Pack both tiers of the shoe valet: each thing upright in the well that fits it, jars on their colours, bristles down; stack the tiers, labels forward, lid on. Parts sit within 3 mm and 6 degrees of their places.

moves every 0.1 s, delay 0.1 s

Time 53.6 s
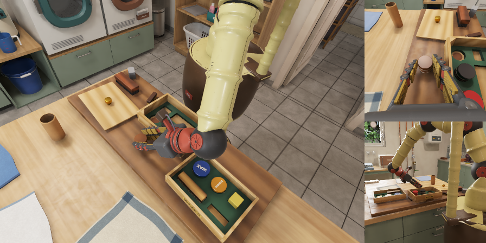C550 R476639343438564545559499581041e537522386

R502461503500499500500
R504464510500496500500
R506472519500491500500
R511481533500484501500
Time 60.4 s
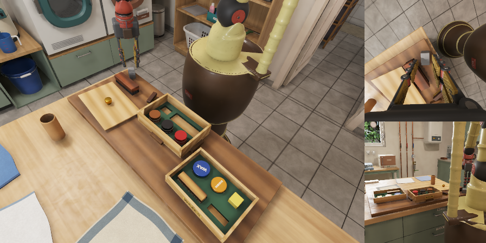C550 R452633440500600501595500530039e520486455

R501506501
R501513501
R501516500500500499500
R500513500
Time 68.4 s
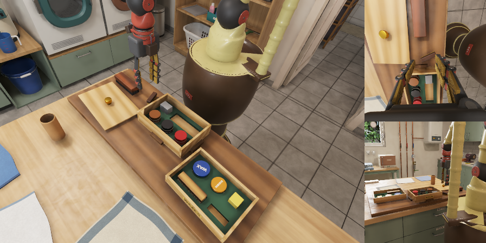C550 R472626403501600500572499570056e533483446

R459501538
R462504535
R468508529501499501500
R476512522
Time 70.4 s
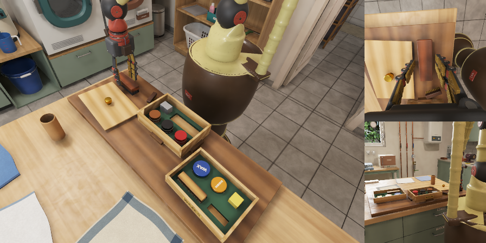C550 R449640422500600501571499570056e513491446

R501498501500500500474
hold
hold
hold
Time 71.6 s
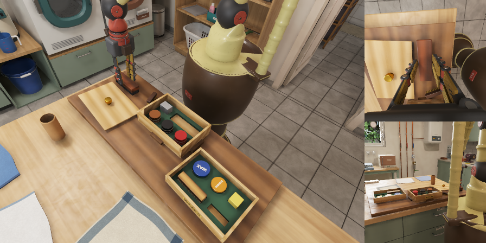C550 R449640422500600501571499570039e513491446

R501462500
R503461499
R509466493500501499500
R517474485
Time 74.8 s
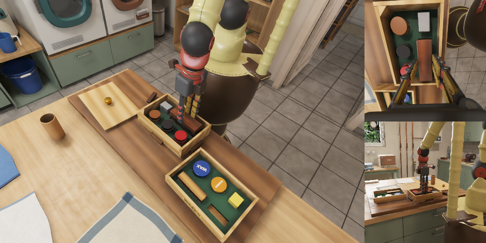C550 R511635368499600501570500571039e540487430

R500504501500500500500
R501504502
R500504502
R500504502
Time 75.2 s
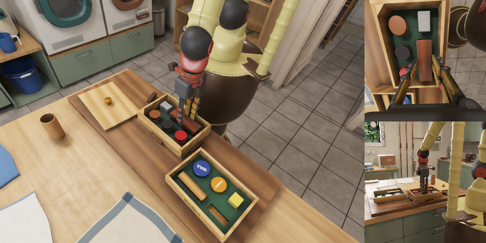C550 R511637367499600501570500571039e539488428

R500503501
hold
hold
R500498501
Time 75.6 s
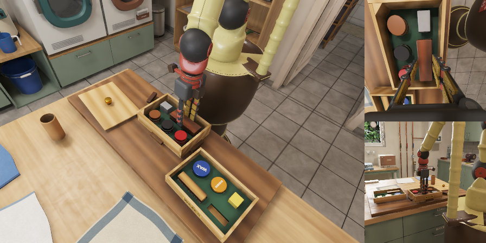C550 R511639368500600501570499571039e539488427

hold
hold
hold
R500499501500500500510
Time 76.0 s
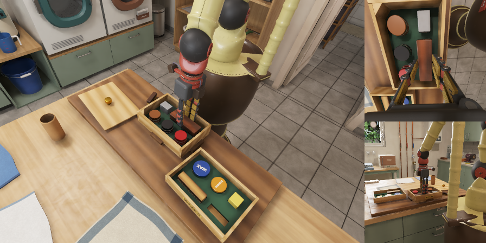C550 R511639367500600501570499571039e539488427

R500499501500500500504
R500497501
R501489501
R501480502500500500484
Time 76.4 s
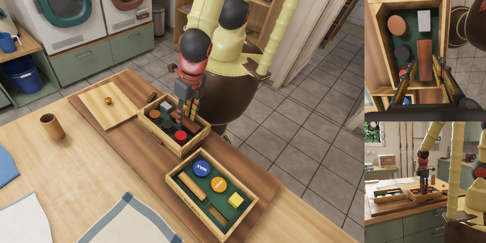C550 R510638367500600501570499571044e539488427

R497474507500503500500
R492474512500508500500
R485479518500516500500
R479487524500523500500
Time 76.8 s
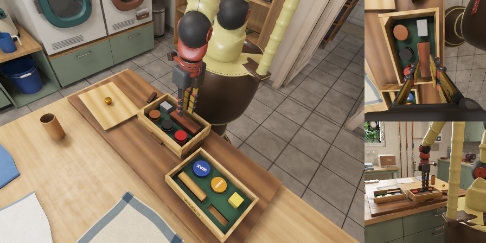C550 R508629370500600501575499566026e541485434

R475493528500527500500
R474497529500528500500
R474498530500528501500
R474499530501528501500
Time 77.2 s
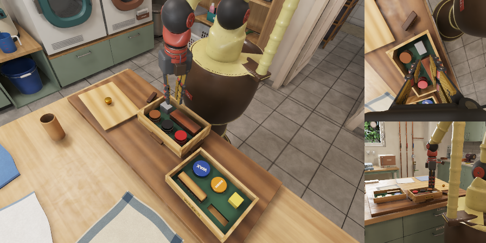C550 R498626381501600500594499533026e540483441

R474498530501528501500
R474499529501529501500
R476500528500527501500
R478502527500525500500
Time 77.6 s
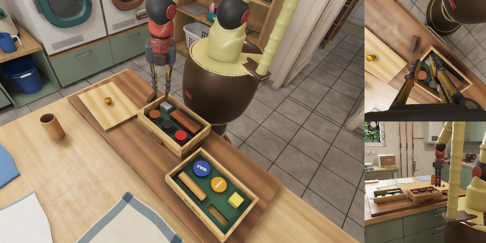C550 R486626392501600501600500493026e538482444

R481504523501521500500
R484507518501518501500
R489510512501512501500
R495510507501506501500
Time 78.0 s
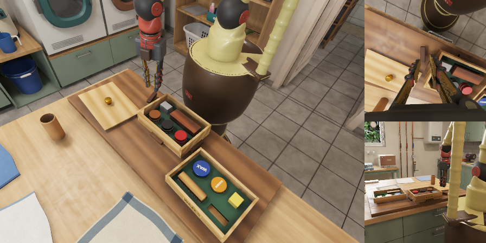C550 R479629400501600501593499464026e534483446

R499506504
hold
hold
hold
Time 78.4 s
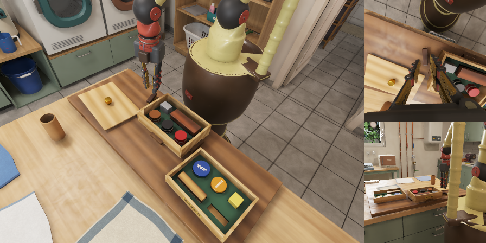C550 R478632401500600502592500462026e532484444

R500499501
hold
R500504501499500500500
R500513502
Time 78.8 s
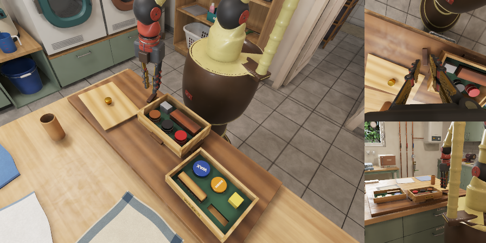C550 R478632401500600501592500462026e532484444

R500521503
R500523502500501500500
R500520502
R500514502
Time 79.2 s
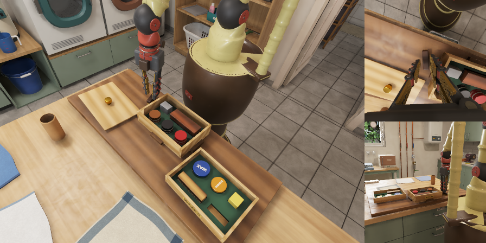C550 R478641401501600501592500461026e527487441

R501508502
hold
hold
R500498501499500500483
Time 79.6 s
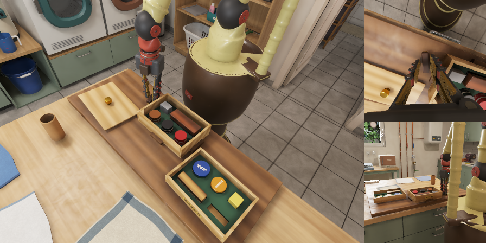C550 R478644402500600501592500461026e525489439

hold
R500499501
hold
hold
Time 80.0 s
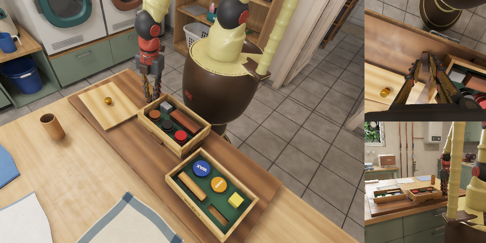C550 R478644402501600500592500461026e525489439

hold
hold
hold
hold
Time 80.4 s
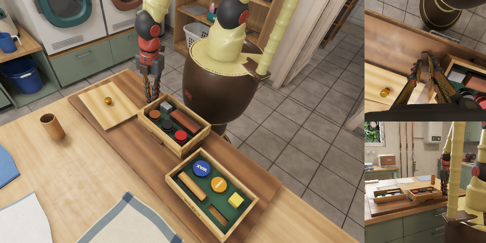C550 R478644402501600500592500461017e525489439

hold
R500485501
R500472501
R501462501
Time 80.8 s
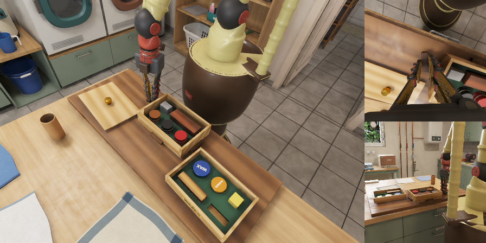C550 R477641401500600500592500461017e526488440

R503462500500499500500
R506467488500494500500
R511475475501489499500
R518485461501485499500
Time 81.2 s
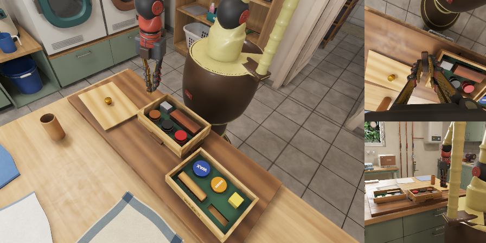C550 R479627398500600500594500466017e535483446

R522491452500482499500
R525496448499480499500
R525498447499480499500
R525499447499481499500
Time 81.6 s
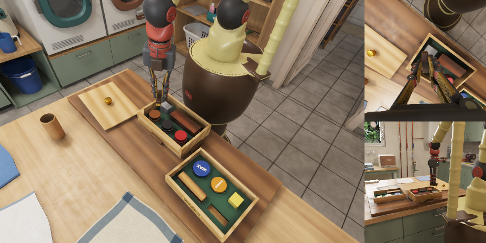C550 R489624379500600502600500491017e536483440

R524499447498482500500
R525499448498482499500
R525498448499483499500
R525498447499484499500
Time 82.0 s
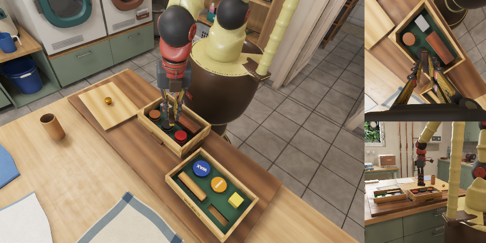C550 R499624357500600502599500517017e536486428

R524499447499485500500
R524499447498485500500
R525499447499485499500
R525499447499486499500
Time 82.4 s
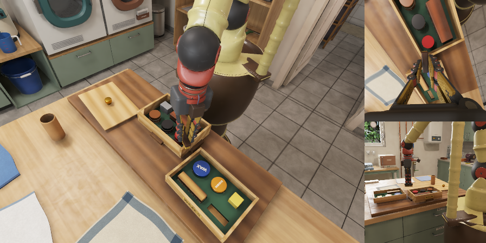C550 R510624334499600502593500537017e538491415

R524499447499487500500
R524498448498488500500
R525498448498488499500
R524499448499488499500
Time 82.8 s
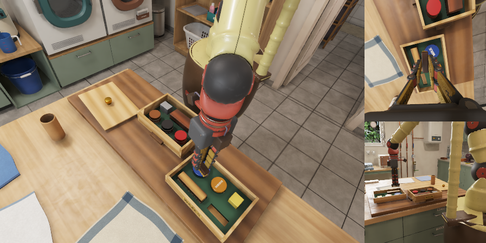C550 R520624312499600502584500554017e540498401

R523502449499489500500
R521508456499491500500
R517514465499493500500
R510520479499495500500
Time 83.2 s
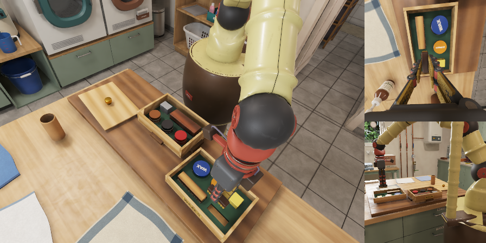C550 R530627293499600502576499565017e544508386

R504524491
R501522500
R500516502
R500507501
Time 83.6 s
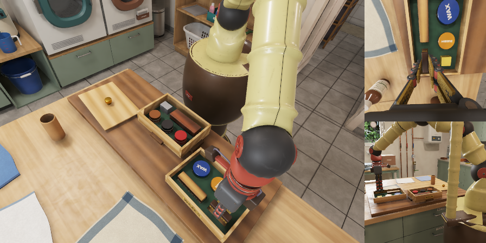C550 R532636288500600502574499568017e544515380

hold
hold
hold
hold
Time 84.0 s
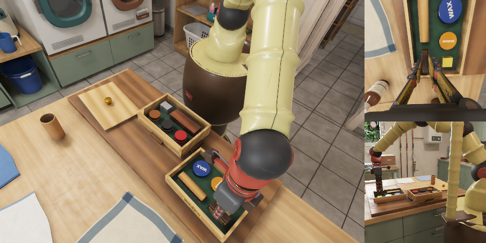C550 R532638288499600501574499568017e544516379

hold
R500497503
hold
hold
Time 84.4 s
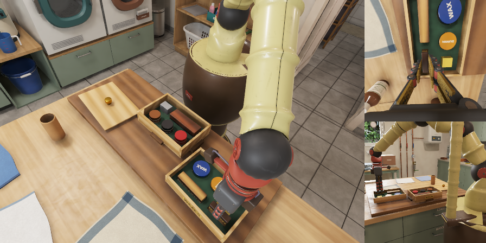C550 R532637288499600501574499568017e544516379

hold
hold
R501500502
R501502502499499500500
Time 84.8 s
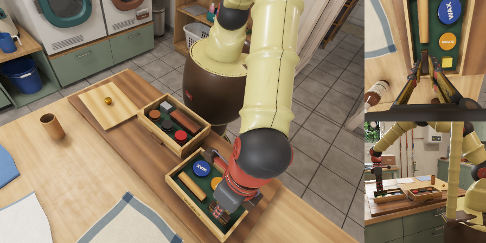C550 R532637288499600501574499568017e544516379

R501503502
R500503502
R500504502
R500505502
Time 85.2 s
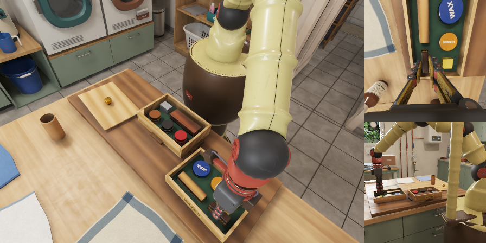C550 R532639289500600501573500568017e544516379

R501504501
R501503501
R500502501
R500500502
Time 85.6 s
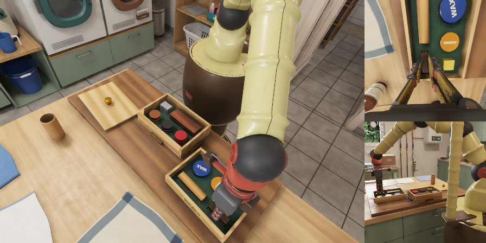C550 R532642289500600501573500568017e544517378

hold
hold
R500499502500500500510
R500499502500500500505
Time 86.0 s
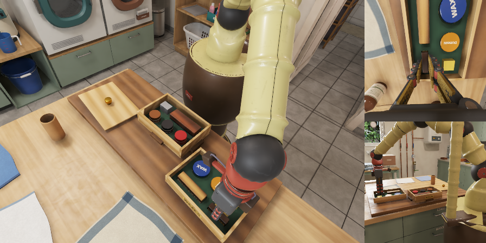C550 R532642289500600500573500568017e544517378

hold
hold
R501492501
R501481501
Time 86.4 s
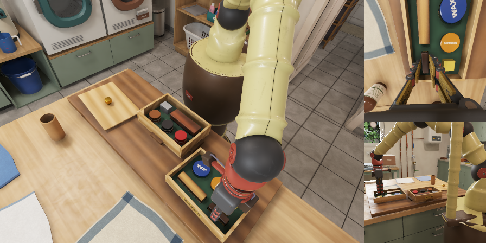C550 R532642289500600501573500568022e544518378

R501471505500500500496
R502469513
R504474525
R507481540
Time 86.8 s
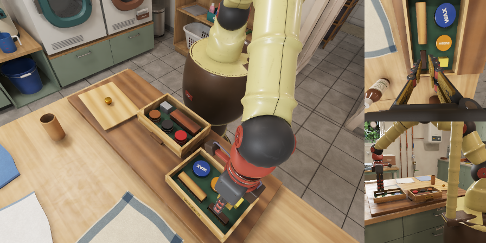C550 R532632292500600500573500568019e545512382

R509488550
R510493553
R509498548
R507502540
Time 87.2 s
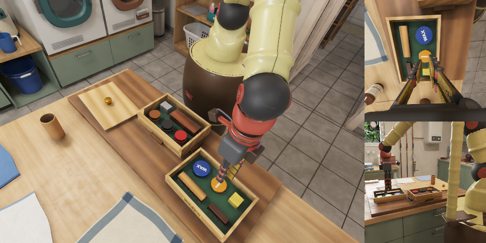C550 R535628311500600500573500568019e547500397

R505505530
R503508520
R502506511
R501503505
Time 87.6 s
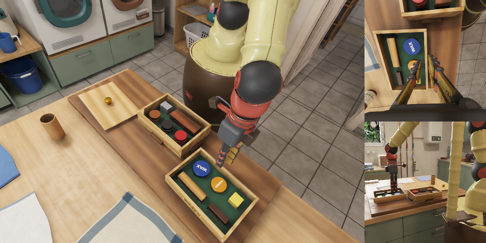C550 R537631322500600500573500568019e548496404

hold
hold
R500507502500501500500
R500517502
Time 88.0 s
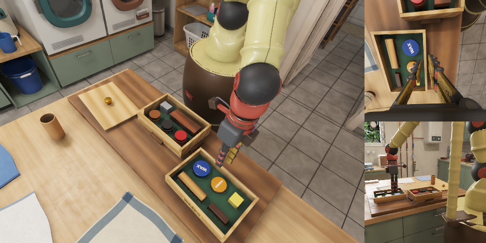C550 R537632322500600501573500568019e548496404

R500522502
R500518501
R501513502
R501509502
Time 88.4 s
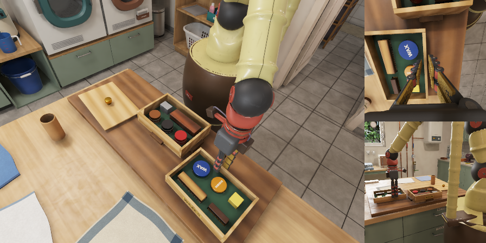C550 R536641323500600501574499568019e547500400

hold
hold
R500498501
R500498502500500500482
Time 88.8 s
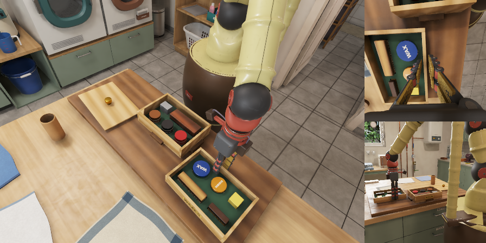C550 R537643323500600501574500568019e547501399

hold
hold
hold
hold
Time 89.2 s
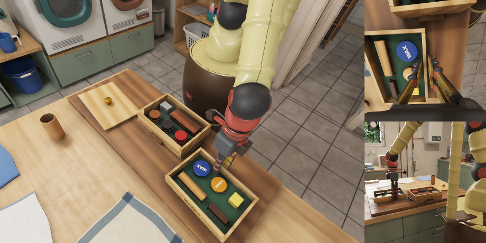C550 R537643323500600501574499568012e547501399

hold
hold
hold
hold
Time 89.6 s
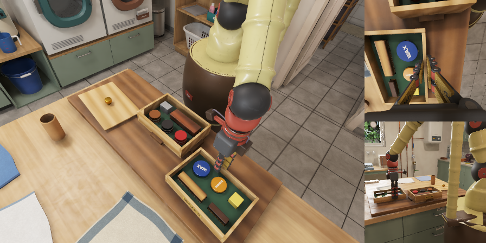C550 R537643323500600501574499568008e547501399

hold
R501492501
R501486501
R500482501
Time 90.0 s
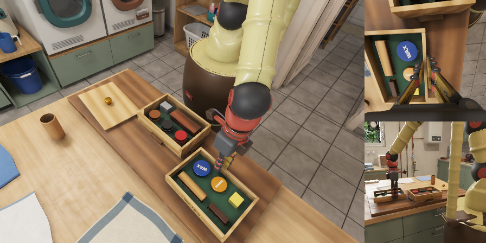C550 R537641323500600502574499568008e547501399

R500482501
R500483501
R500487501
R500491500
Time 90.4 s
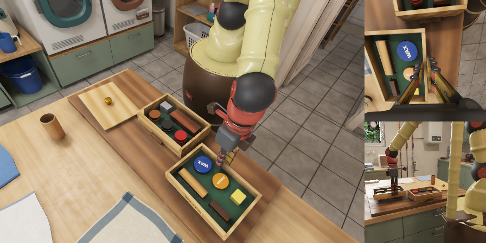C550 R537636323500600502574498568008e547498401

hold
hold
R500497502498500501500
hold
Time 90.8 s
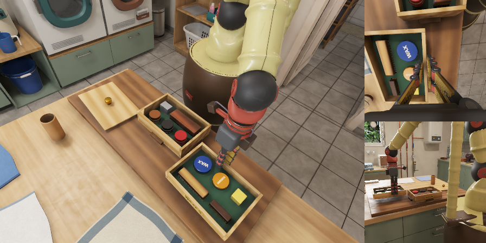C550 R537635323500600502574498568008e547498402

hold
R501485501
R501474501
R501466501498502501500
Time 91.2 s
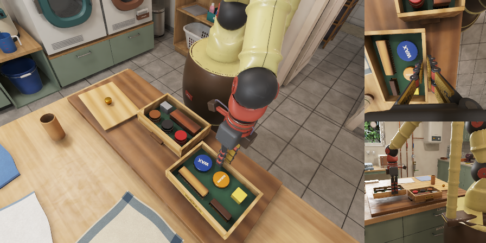C550 R537632323500600502574499568008e547497403

R501468504498504501500
R502474504499509501500
R504481506499513500500
R505488506499517500500
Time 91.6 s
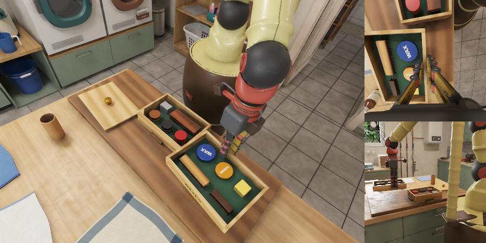C550 R537622324500600501580500560008e548492409

R504492506498518501500
R504495506499519501500
R504496506499519501500
R503496505499519501500
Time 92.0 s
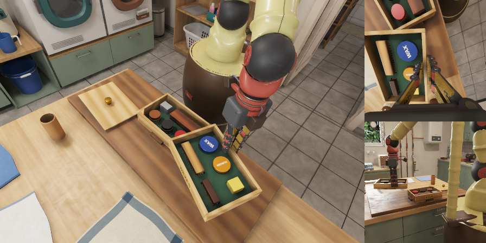C550 R539620326500600501593500537008e549490412

R502496505499519501500
R501497504499519501500
R500497503499519501500
R499497503499519501500
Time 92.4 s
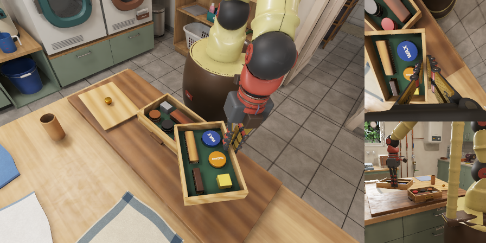C550 R539620327499600501600500509008e550490413

R498496502499520501500
R498497503499520502500
R497497502499519502500
R496497502499519502500
